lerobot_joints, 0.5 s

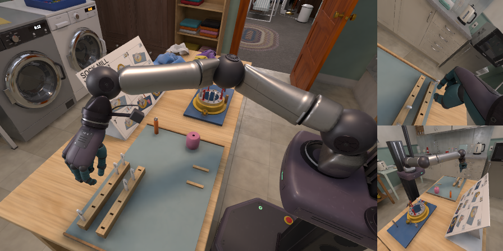R joints 9 83 92 61 -59 68 -45, 597 336 161, -1 0 -100, -6 100 0, 4, tips 15 33 124, 16 61 125, 6 44 74, -10 40 66, -21 39 60. Torso joints 619. Base. Camera 286 516 624, 28 -69 -67, -90 -43 7
{"j1.pos": 8.8, "j2.pos": 83.0, "j3.pos": 92.0, "j4.pos": 60.5, "j5.pos": -59.2, "j6.pos": 67.7, "j7.pos": -45.0, "grip.pos": 4, "thumb_x.pos": 15.4, "thumb_y.pos": 33.4, "thumb_z.pos": 124.1, "index_x.pos": 15.7, "index_y.pos": 60.6, "index_z.pos": 125.4, "middle_x.pos": 6.4, "middle_y.pos": 43.9, "middle_z.pos": 73.9, "ring_x.pos": -9.6, "ring_y.pos": 39.8, "ring_z.pos": 66.0, "little_x.pos": -21.5, "little_y.pos": 38.7, "little_z.pos": 59.8, "t1.pos": 619.3, "forward.pos": 0.0, "left.pos": 0.0, "turn_left.pos": 0.0}

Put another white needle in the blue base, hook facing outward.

{"j1.pos": -5.5, "j2.pos": 87.6, "j3.pos": 89.2, "j4.pos": 43.7, "j5.pos": -59.0, "j6.pos": 66.9, "j7.pos": -53.4, "grip.pos": 5, "thumb_x.pos": 15.5, "thumb_y.pos": 34.0, "thumb_z.pos": 124.2, "index_x.pos": 15.7, "index_y.pos": 60.0, "index_z.pos": 125.3, "middle_x.pos": 6.1, "middle_y.pos": 44.4, "middle_z.pos": 73.4, "ring_x.pos": -9.6, "ring_y.pos": 39.9, "ring_z.pos": 66.1, "little_x.pos": -20.9, "little_y.pos": 39.0, "little_z.pos": 60.0, "t1.pos": 618.0, "forward.pos": 0.0, "left.pos": 0.0, "turn_left.pos": 0.0}
